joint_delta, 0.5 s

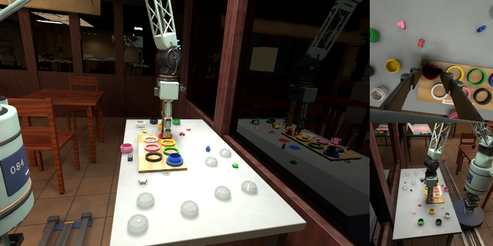R joints -26 44 119 0 17 25, 631 288 38, 0 0 -100, 0 -100 0, 65. Torso joints 220. Base. Camera 487 -642 385, 23 92 -31, 97 -22 7

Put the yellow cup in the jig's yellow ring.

R500485501500512500503
